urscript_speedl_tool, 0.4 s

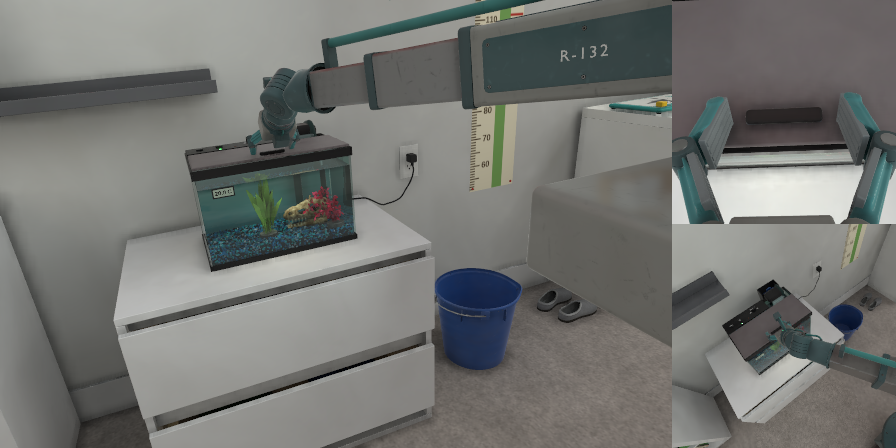R -167 207 1040, -28 57 77, 94 0 34, 78. Camera 1061, -3 37 93, 100 8 0

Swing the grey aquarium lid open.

speedl(in_tool([-0.001, 0.000, 0.000, 0.00, -0.01, 0.00]), a=5)
rq_move(114)
